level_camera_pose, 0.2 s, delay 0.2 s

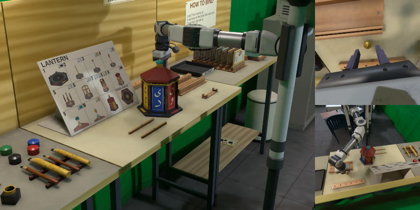R 23 605 1891, 0 100 0, -46 0 -89, 46. Base. Camera 677, 0 38 93, 100 0 0
R506651723500600500454500411046 B500500500

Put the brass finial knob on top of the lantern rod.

R506661723500600500454500411046
